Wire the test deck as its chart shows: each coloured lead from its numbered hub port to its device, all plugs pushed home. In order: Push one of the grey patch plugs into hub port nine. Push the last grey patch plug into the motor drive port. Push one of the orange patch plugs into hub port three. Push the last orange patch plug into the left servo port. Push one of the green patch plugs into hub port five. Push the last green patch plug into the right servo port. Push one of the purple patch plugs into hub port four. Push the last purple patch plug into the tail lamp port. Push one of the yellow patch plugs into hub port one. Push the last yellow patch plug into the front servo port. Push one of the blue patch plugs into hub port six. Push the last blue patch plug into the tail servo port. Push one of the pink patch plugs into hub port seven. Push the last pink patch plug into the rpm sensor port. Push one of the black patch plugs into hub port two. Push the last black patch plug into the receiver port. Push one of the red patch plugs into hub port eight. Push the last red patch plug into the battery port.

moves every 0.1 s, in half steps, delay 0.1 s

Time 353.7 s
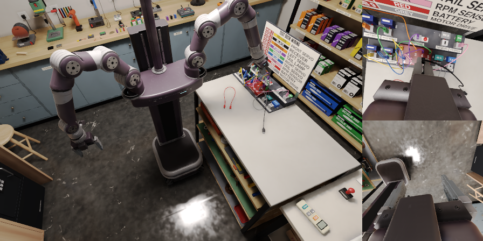C551 R366718377500600500406500465094e388600403 L621705506543589513535497406008e561596490

L511584551
L509574537500500500500
L506556525
L505534514
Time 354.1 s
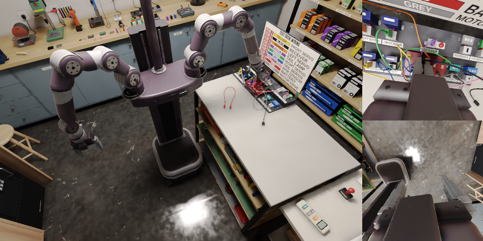C551 R366718377500600500406500465094e388600403 L624723517542590514536498407008e564614497

L502516507
L500504503
hold
hold
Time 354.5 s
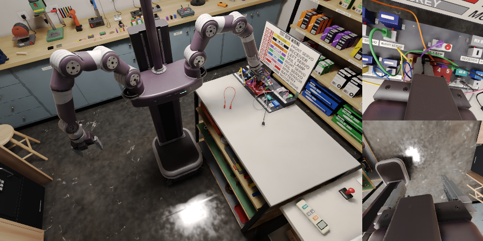C551 R366718377500600500406500465094e388600403 L624728519542590514536498407008e564619498

L498498499507500490500
L496498499512500484500
L494502498510500487500
L497510498
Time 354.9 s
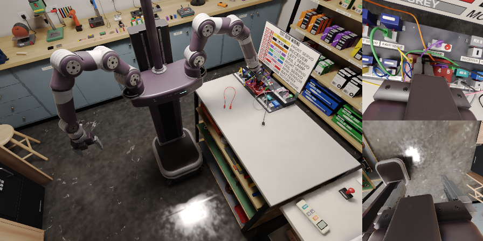C551 R366717377500600500406499465094e388600403 L624728519547586518536500407008e558623496

L498512499
L497510500
hold
hold
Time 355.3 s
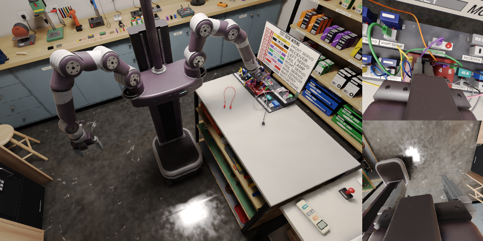C551 R366717377500600500406500465094e388600403 L624730519549585519536501407008e556626494

hold
L498504499
L498510499
L500512500
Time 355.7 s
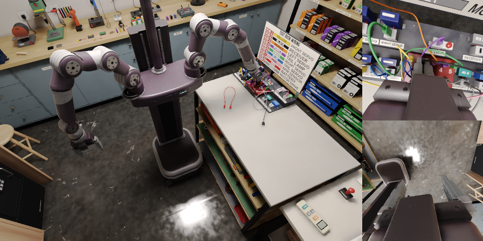C551 R366718377500600500406500465094e388600403 L623730519549585519536501407008e556626494

L500512500
L498514499
L498514499499500502500
L498516499
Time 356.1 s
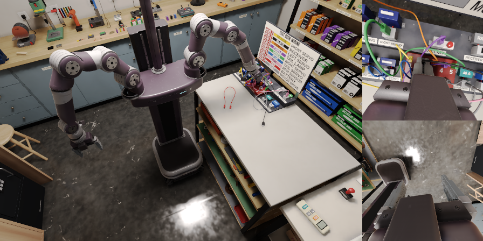C551 R366718377500600500406500465094e388600403 L624732519550585520536501407008e555628494

L498518499
L498518499
L498520499
hold
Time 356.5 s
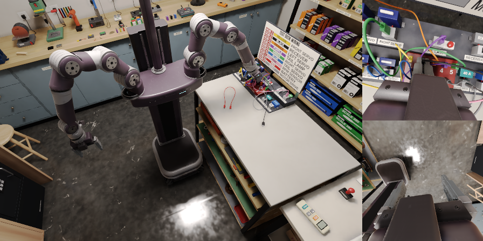C551 R366718377500600500406500465094e388600403 L623732519550585519536500407008e555629494

L498520499
L498522499
hold
L498520499
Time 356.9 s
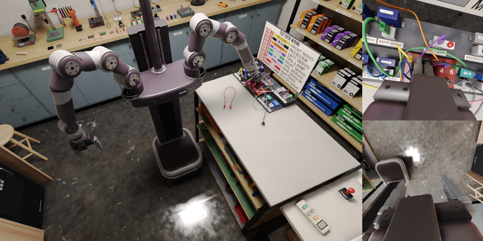C551 R366718377500600500406500465094e388600403 L623733519550584519536500407008e555630494

L498520499
hold
hold
hold
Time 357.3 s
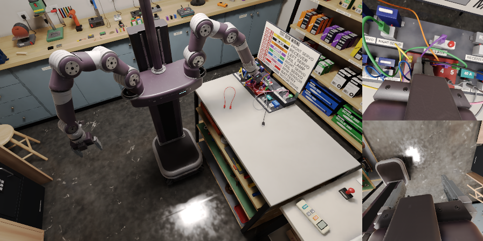C551 R366718377500600500406500465094e388600403 L624733519550585519536500407008e555630494

L498512499
L498500499
L498496499
L498498499
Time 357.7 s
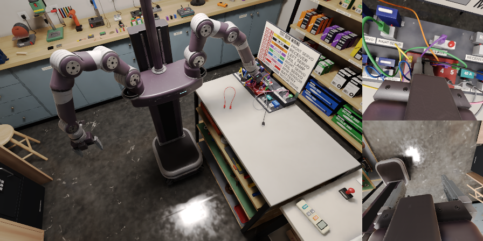C551 R366717377500600500406500465094e388600403 L624733519548585519536500407008e556629495

hold
hold
hold
L498500499
L498506499
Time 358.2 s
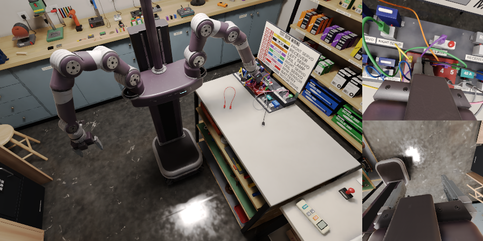C551 R366717377500600500406500465094e388600403 L624733519549585519536500407008e556628495

L498512499
L498516499
L498520499
L498522499
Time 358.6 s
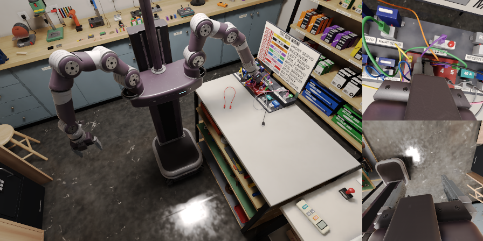C551 R366718377500600500406500465094e388600403 L623733519550585519536500407008e556630494

L498522499
L498524499
hold
hold
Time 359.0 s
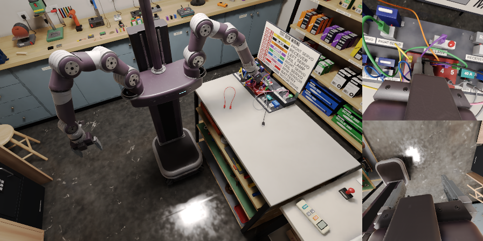C551 R365718377500600500406500465094e388600403 L624733519550584519536500407008e555630494

L498524499
L498526499
hold
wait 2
L498514499
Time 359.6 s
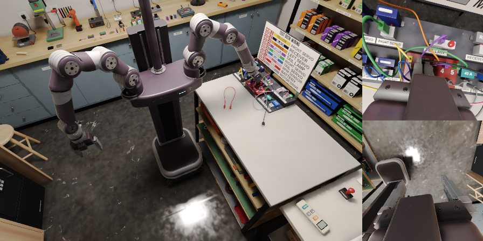C551 R365718377500600500406500465094e388600403 L624733519550584519536500407008e555631494

L498498499
L498494499
hold
L500498500
